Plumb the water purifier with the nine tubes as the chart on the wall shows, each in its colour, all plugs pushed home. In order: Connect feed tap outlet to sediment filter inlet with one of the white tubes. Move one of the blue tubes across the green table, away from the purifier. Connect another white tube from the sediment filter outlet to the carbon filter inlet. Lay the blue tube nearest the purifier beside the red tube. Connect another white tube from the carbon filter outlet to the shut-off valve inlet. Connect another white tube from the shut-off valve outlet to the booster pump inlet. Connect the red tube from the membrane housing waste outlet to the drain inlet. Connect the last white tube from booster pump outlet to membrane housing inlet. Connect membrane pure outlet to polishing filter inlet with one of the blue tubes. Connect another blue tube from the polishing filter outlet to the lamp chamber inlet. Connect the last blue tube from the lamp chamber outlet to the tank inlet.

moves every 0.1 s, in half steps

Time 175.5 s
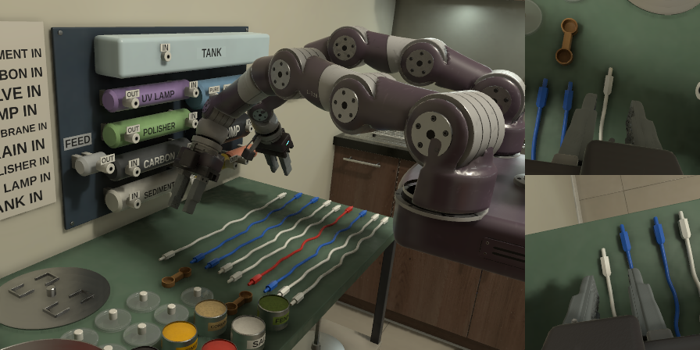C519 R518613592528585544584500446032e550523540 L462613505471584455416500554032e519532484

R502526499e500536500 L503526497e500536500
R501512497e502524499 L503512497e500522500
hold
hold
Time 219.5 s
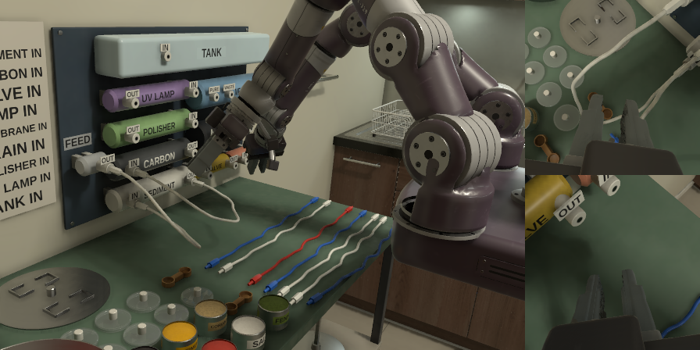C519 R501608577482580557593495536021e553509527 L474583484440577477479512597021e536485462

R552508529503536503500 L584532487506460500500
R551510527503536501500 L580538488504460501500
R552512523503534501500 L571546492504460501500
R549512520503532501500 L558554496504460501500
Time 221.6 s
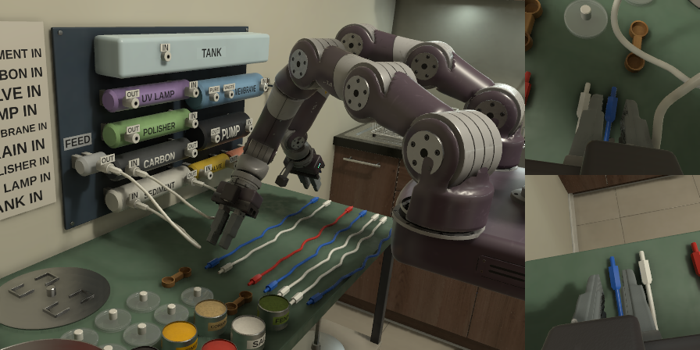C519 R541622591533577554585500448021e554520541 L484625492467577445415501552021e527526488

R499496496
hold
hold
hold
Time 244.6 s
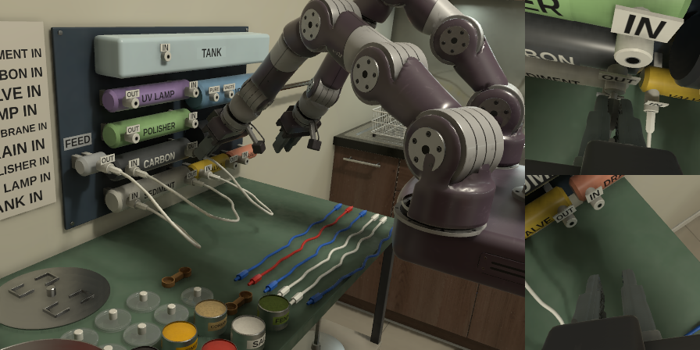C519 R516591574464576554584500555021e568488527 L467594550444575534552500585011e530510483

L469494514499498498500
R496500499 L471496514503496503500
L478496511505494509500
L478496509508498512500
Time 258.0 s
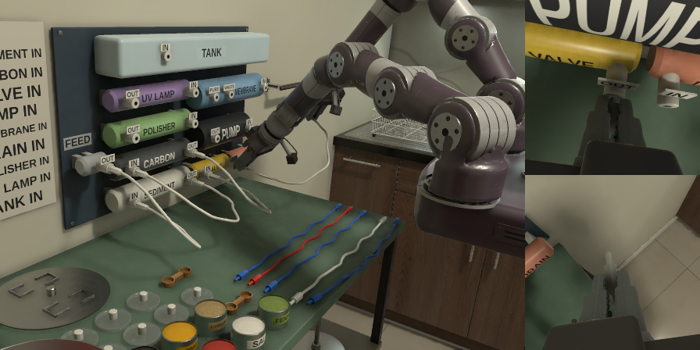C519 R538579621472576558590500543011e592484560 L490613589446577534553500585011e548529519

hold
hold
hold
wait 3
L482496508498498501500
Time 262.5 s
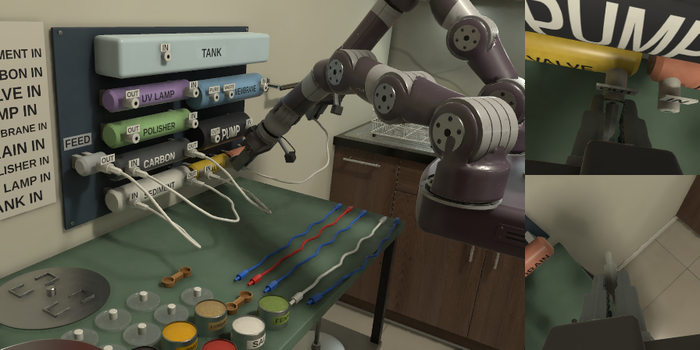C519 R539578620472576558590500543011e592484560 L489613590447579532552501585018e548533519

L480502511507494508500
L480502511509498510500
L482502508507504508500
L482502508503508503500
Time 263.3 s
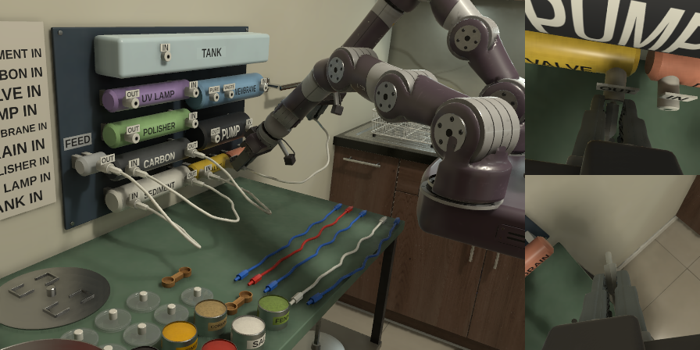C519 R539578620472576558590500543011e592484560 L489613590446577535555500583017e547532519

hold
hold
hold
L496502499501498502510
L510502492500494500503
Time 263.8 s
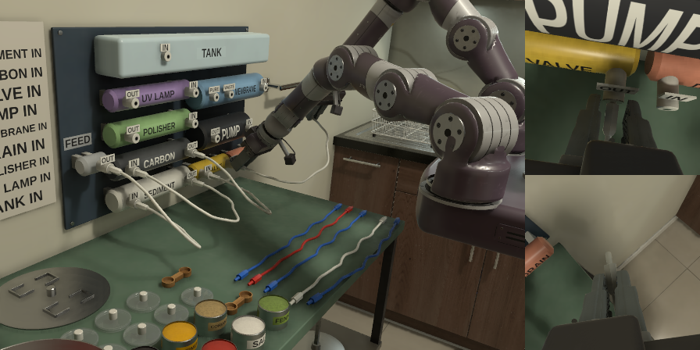C519 R538579620472576558590500543011e592484560 L489613590446576535554500584027e547531519

L512504492
hold
L508494493
hold
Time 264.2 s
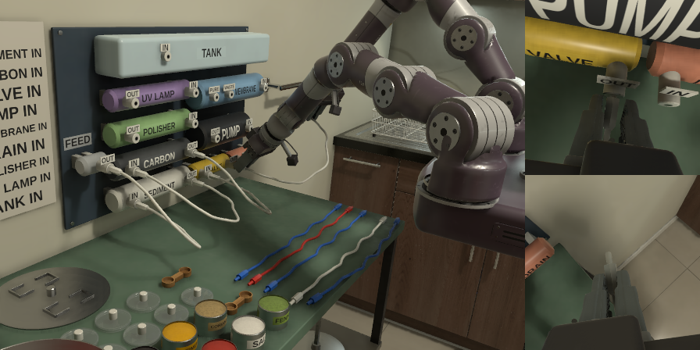C519 R538579621472576558590500543011e592484560 L490614589445577534553500585020e549529519

hold
hold
hold
hold
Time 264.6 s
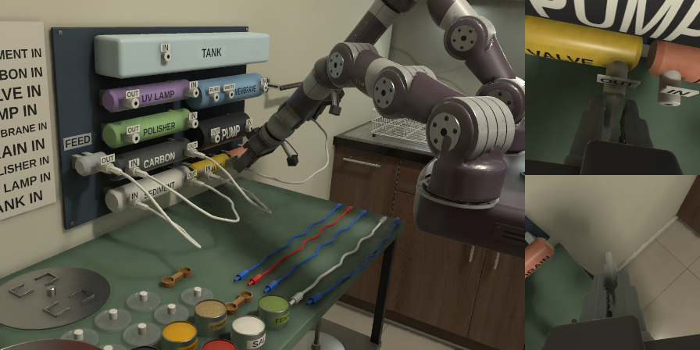C519 R538579621472577558590500543011e592484560 L490614589445577534553500585020e549529519

hold
hold
hold
L501496496
hold
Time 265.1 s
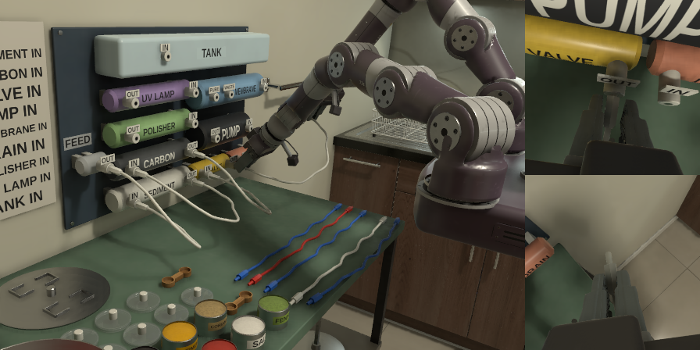C519 R538579621472576558590500543011e592484560 L490614589445577534553500585020e549529519

hold
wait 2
L501496497500498500500
L499494498500498500479
hold
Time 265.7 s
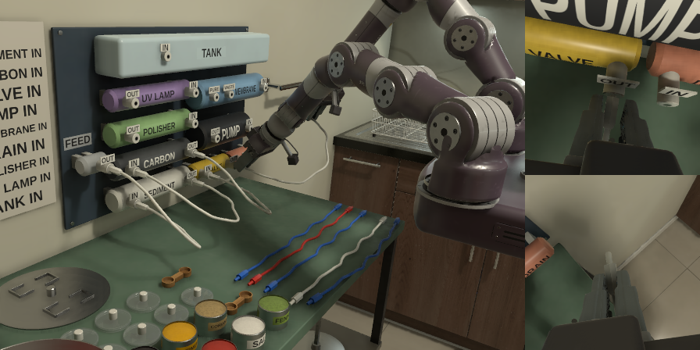C519 R538579621472576558590500543011e592484560 L490613589445577533552500585011e549529519

hold
hold
L497496499
L490496501
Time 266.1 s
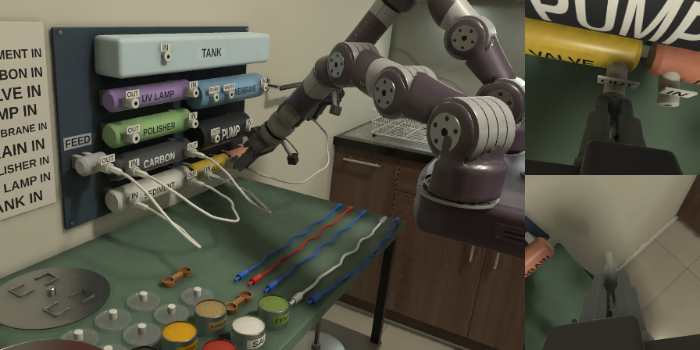C519 R538579621472576558590500543011e592484560 L490613589446577533552501585011e549529519

L485496505503500503500
L483496506
L487496504
hold
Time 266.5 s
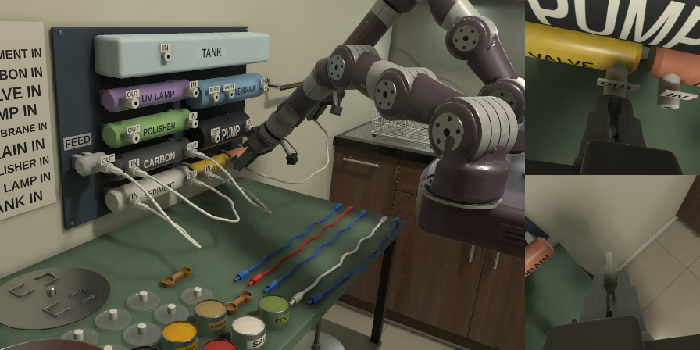C519 R538579620472576558590500543011e592484560 L489613589445577533553500585011e548531519

hold
L497496499
L506498494
L508498493
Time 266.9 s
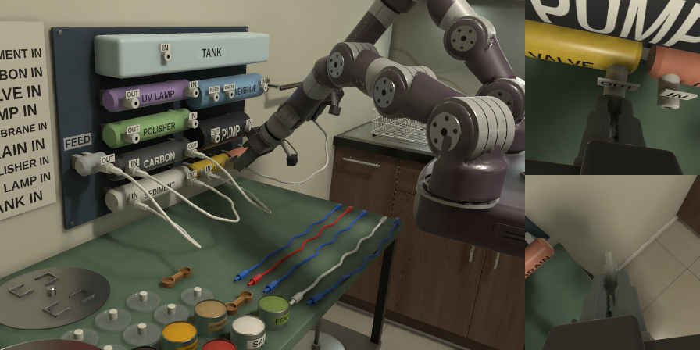C519 R537579621472577558590500543011e592484560 L489613589444576534552500585011e549529519

L508496491500500500500
L506496492
hold
hold
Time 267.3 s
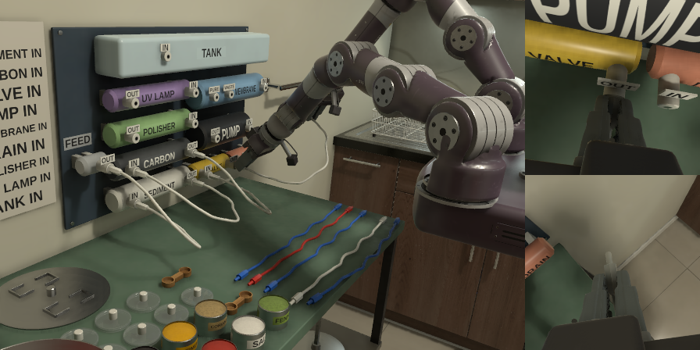C519 R537579621472577558590500543011e592484559 L489613589444576534553500585011e549529519

L506496494500500500510
hold
hold
hold
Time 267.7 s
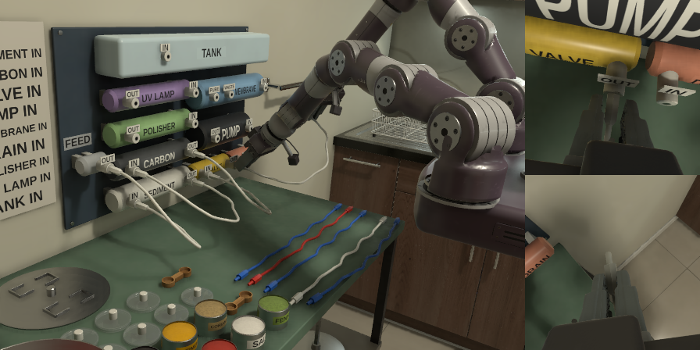C519 R538579620472576558590500543011e592484559 L490613589444576534553500585021e549528519

R497500497500498500500 L504496492
R484500490503488495500 L518470477500498500500
R473498482506478492500 L534442457499496498500
R462496473507472489500 L532438431499490498500
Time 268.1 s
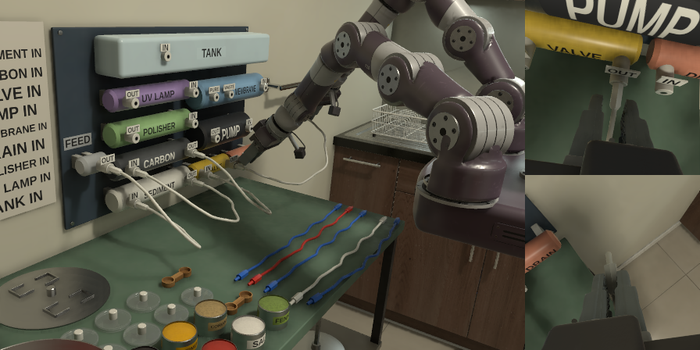C519 R534579619469576557585495552011e591485559 L495605584444576533551500586021e551519517

R451496467507468489500 L518452408499484498500
R445496466507468489500 L509464398499478498500
R442498464508468491500 L507470399497474499500
R442498464510468491500 L505472399497472499500
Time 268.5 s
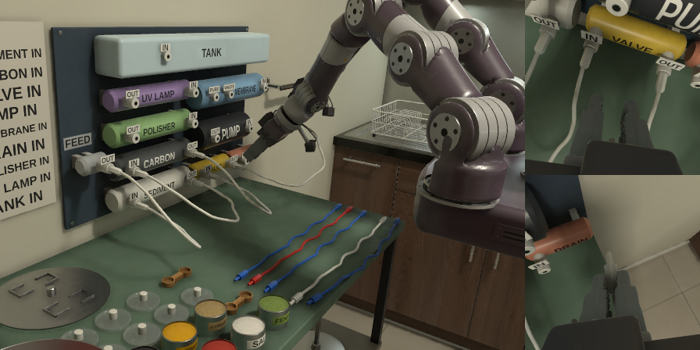C519 R522579612462576553570485570011e587486557 L497597564440576524537500593021e554503509

R444498464510468491500 L505472399499470498500
R446496465510468492500 L505472399499470498500
R454496469509470495500 L505472406497472499500
R472496480505480496500 L503482438497480499500
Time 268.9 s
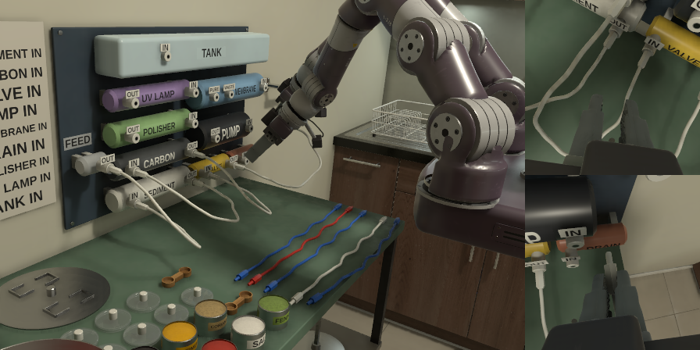C519 R511579605455574550552476582011e583489554 L497591545437576513518499598021e556493501

R491498490502492499500 L502494474
R499498498
hold
hold
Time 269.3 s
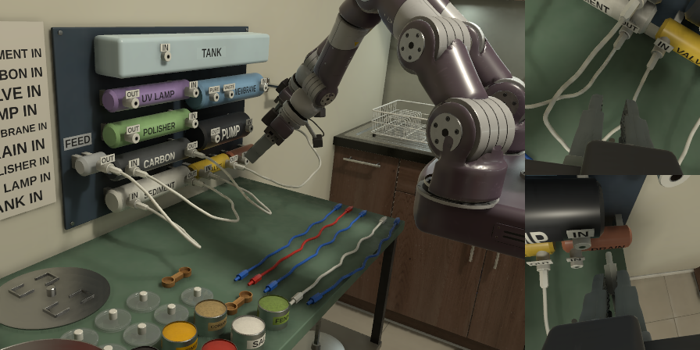C519 R510578605454574549551476583011e583489554 L497591543437577511516500599021e556492501

hold
hold
R503498497
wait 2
R489512491
R476526485
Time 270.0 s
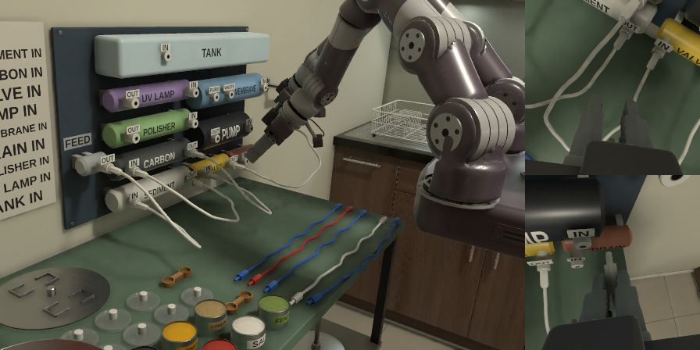C519 R510579604455574549551476583011e582490554 L498591543437577510516500599021e556492501

R471532482
R472528484
R478518490
R486508496
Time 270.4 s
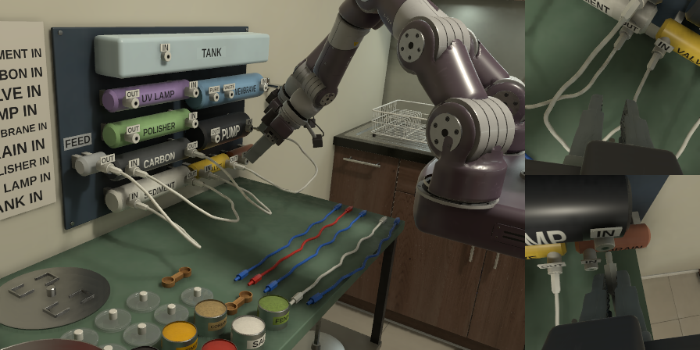C519 R504586602455574549551476583011e576496554 L497591543437577510516500599021e556492501

R489500504
R487498506
R484498509
R480498511
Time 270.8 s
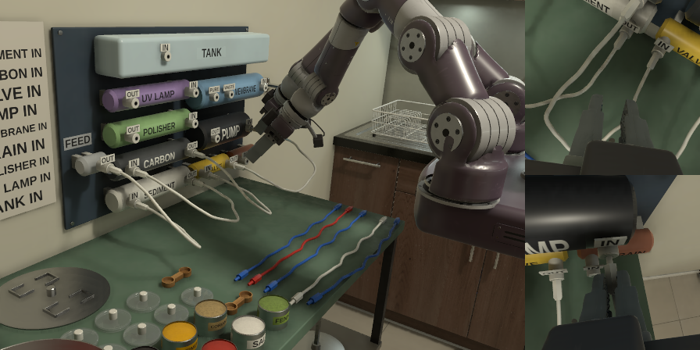C519 R501586603455574549551476583011e575498554 L498591543437577511516500599021e556492501

R484498508
R487498506501500502500
L498500501
hold
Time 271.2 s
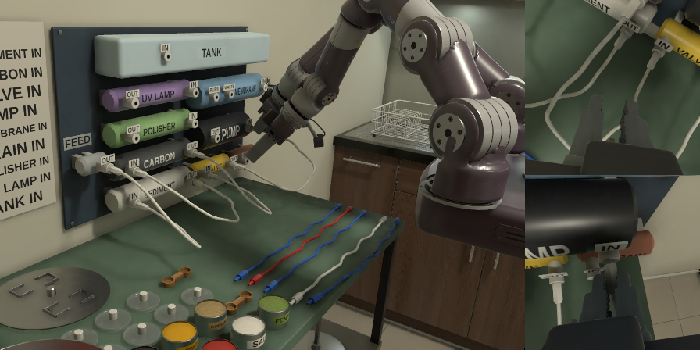C519 R500586603455575549551476582011e574499555 L498591543437577511516500599021e556492501

hold
hold
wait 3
R483498512499500498500
R477496514499500496500
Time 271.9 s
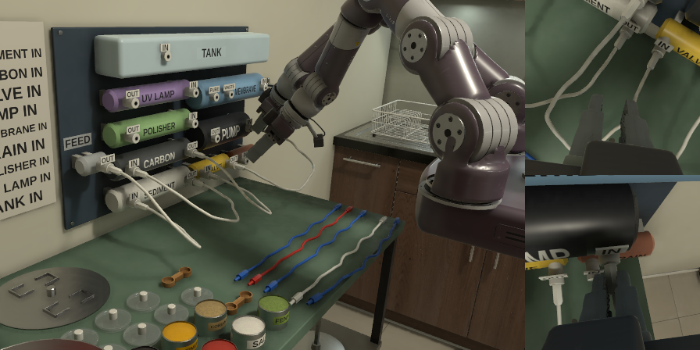C519 R499586604456575549551476583011e574500555 L498591543437577511516500599021e556492501

R481498513501496502500
R483496512505492509500
R483498512506496513500
R482498510506502511500
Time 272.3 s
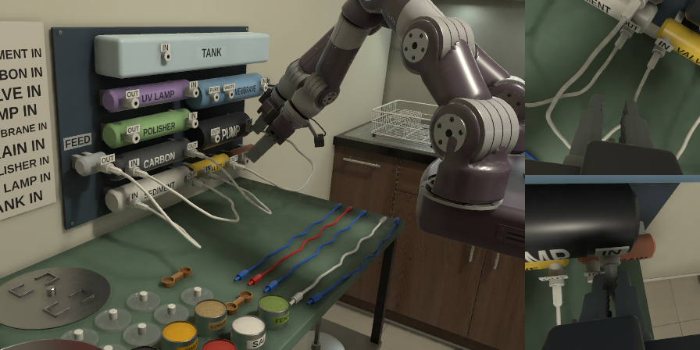C519 R499586604454574549550476583011e574500556 L498591543436576511516500599021e556492501

R482496510504508505500
R482496508500508500500
R482496508500506500500
hold
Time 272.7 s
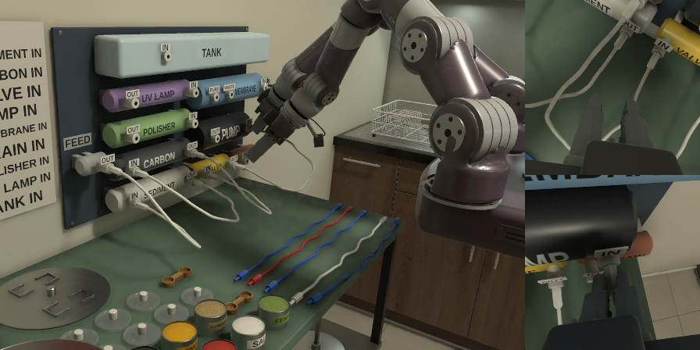C519 R499586604458575551554475580011e573501555 L498591543436577511516500599021e556492501

hold
R484496508
hold
hold
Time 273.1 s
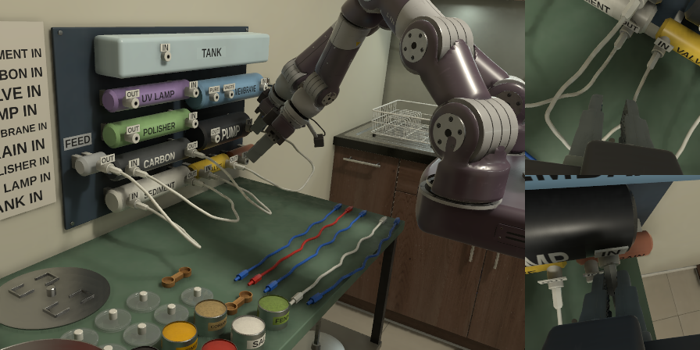C519 R499586604458575551554475580011e573501554 L498591543436577511516500599021e556492501

R494496502501494504500
R503496497501492504500
R505496496501494504500
hold
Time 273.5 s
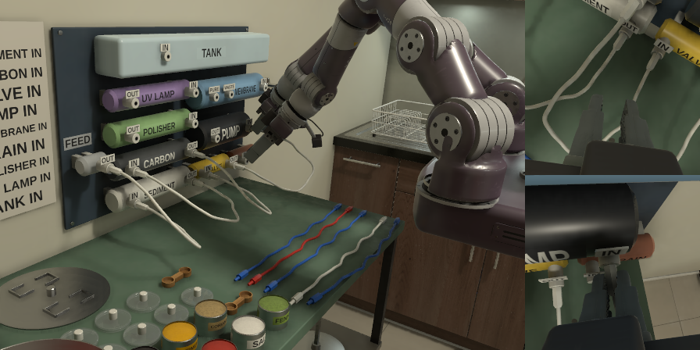C519 R499586604455574550551476582011e574499555 L497592544437577510516500599021e556492501

hold
hold
R504496494500500500510
hold
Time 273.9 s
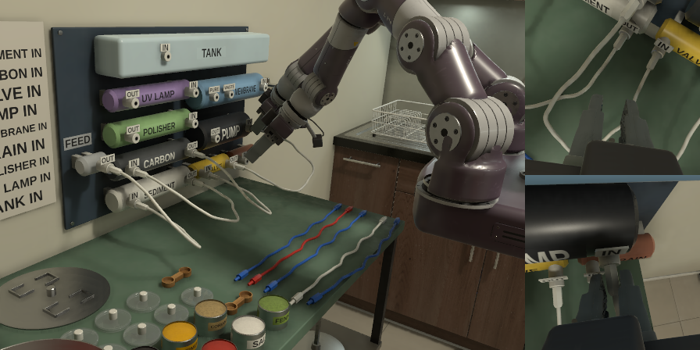C519 R499586604455574550551476582021e574499555 L497591543437577510516500599021e556492501

hold
hold
R505494496 L504496494
R528468482500506500500 L529488472500492500500
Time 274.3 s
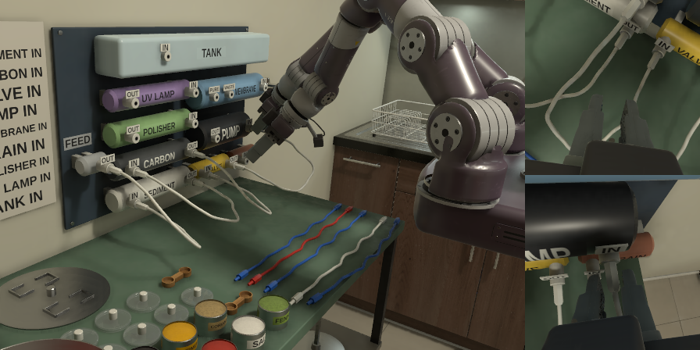C519 R500585604455574550551476582021e575498554 L498591543437577510516500599021e556491500

R552440466499516503500 L556478446500484500500
R569438465497526503500 L563474435500478500500
R573454472497534503500 L555478438500476500500
R570470481496538501500 L541490445499476498500
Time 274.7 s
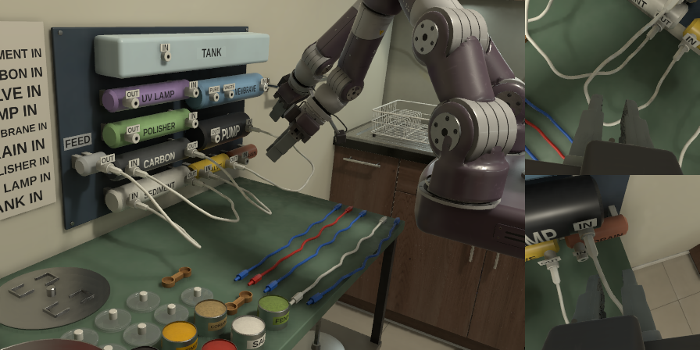C519 R514574597464574556568480571021e583487548 L510586530435576501501499600021e564484496

R568482484496538501500 L528498444499476498500
R570490483497538503500 L518508439497474499500
R575494478497538503500 L512514433497472499500
R579504472497538503500 L507522426500470500500
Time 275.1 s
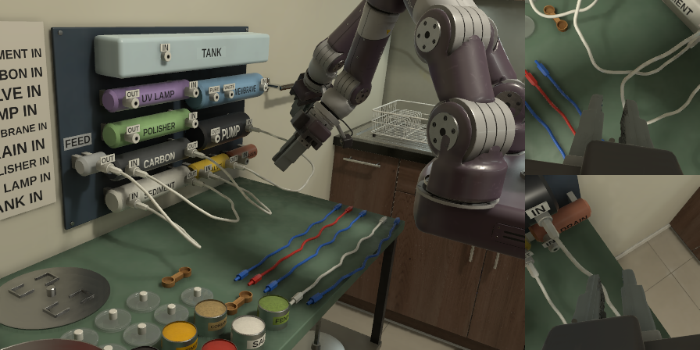C519 R529572593478576562585483551021e588481544 L513588517437577488482500598021e565483494

R577514473497538505500 L501526426500470500500
R572526474497538505500 L496530430500472500500
R566536476499540504500 L493534433499472498500
R561548476499540504500 L492538435499472498500e466520513
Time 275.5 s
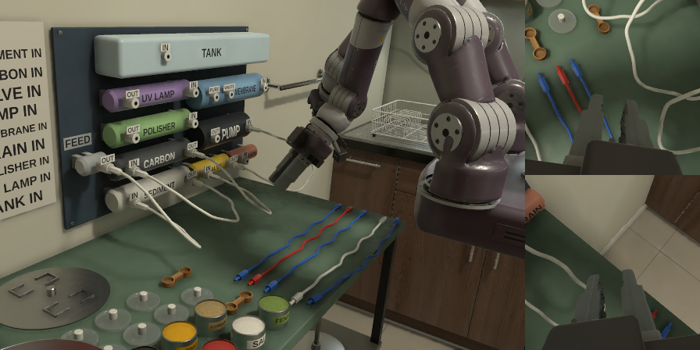C519 R543579588492576564596488526021e589480541 L512595503441577476461500592021e561485494

R560554476499538504500 L490538438500472500500e465524514
R555558476499536504500 L490538444498472501500e464528512
R551562477499536504500 L491540448498472501500e462534512
R545566477500538506500 L491542453500472500500
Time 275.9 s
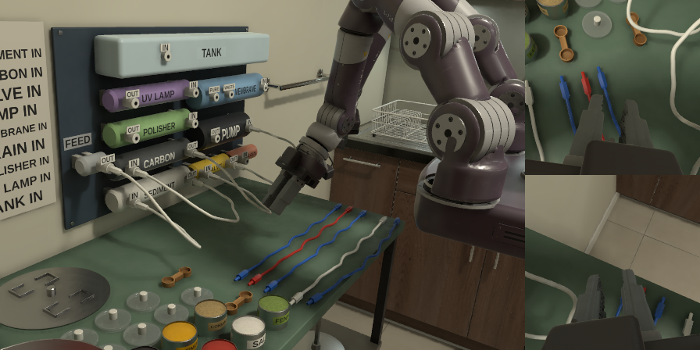C519 R553590584506577564600491502021e582486540 L510602492446577465445500584021e553491497

R541570476500536506500 L491544454500472500500
R536572474500536506500 L491544459500472500500
R534574474500536506500 L492544463500472500500
R530574477500536506500 L491546465500472500500
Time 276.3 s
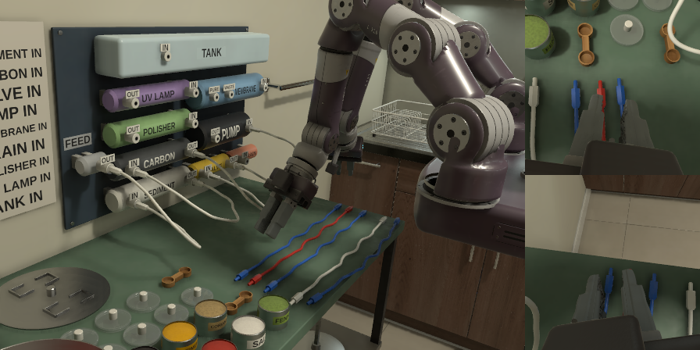C519 R561608578521577560596496471021e572497539 L508613483456577453427501568021e544500499

R524572482500536506500 L492546469501472502500
R517568488502536506500 L493542473501472502500
R513560496502534506500 L494538475500474500500
R508536498501520504500 L497524484502484499500
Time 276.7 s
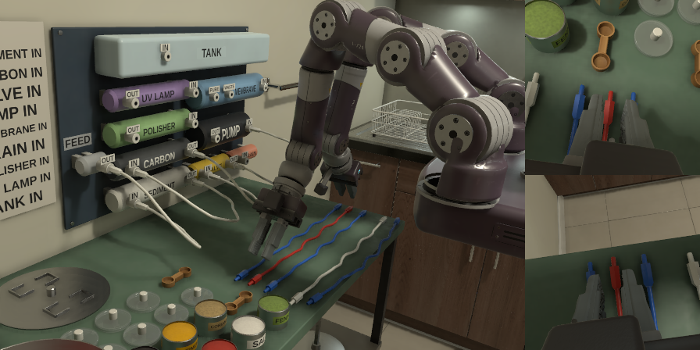C519 R564622576534577554585499448021e565511541 L506623477466576445415500553021e537510499

R504512499499506503500
L504498499500500500500
hold
R502498499500500500500 L502498499
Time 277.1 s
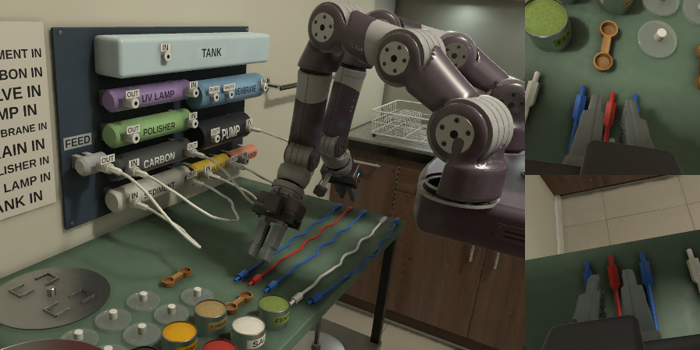C519 R564623576533578553585500447021e564512541 L506623477467577445415500552021e536511499

R500498500
hold
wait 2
R503498501 L503498501
hold
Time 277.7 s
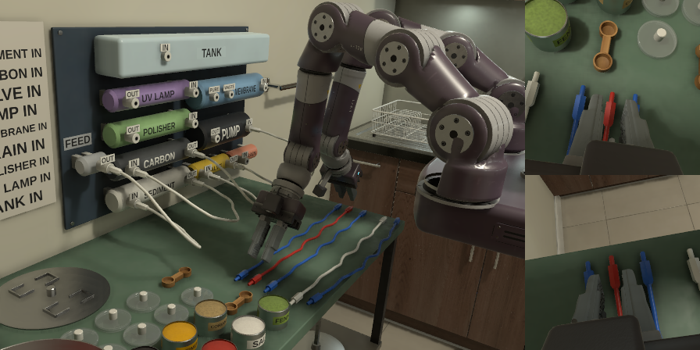C519 R564623576533578553585500447021e564512541 L506623477467577445415500552021e536511499

L503498501
hold
hold
hold
R509524510502500499500 L499524496500500500497
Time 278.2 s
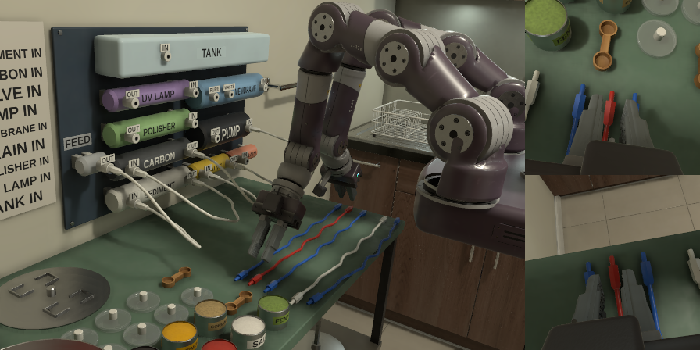C519 R564623577533578553585500447021e564512542 L506623477466577445415500552021e536511499

R515548520504498499500 L498546492
R512552517 L498550492
R504540505 L499540498
R502526499501500502500 L502528499
